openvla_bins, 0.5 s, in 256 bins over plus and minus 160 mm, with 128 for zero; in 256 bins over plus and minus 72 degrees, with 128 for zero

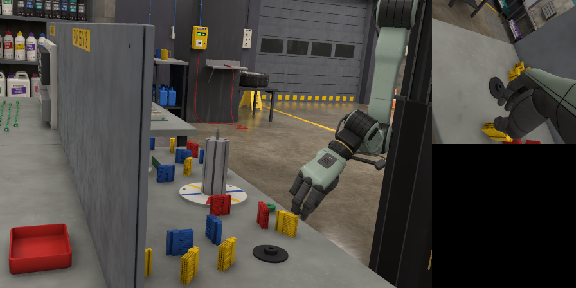R 235 171 1188, -33 84 43, -66 12 -74, 24, tips 20 35 148, 30 78 150, 8 78 150, -13 48 80. Base. Camera 510, 7 -97 -23

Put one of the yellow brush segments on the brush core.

109 115 155 128 129 128 72 128 128 128 128 129 128 128 128 128 128 128 128 128 128 128
